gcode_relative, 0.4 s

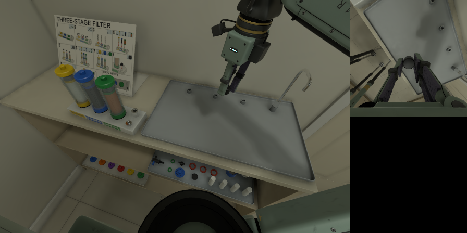R 599 -8 1066, 4 7 -100, 88 -48 0, 25. Base. Head 18 49. Camera 230 24 1328, 62 20 -75, 31 -95 0

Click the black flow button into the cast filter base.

G91 G1 X-30.9 Y103.7 Z-28.2 A0.0 B-0.4 C-15.1 S17.0
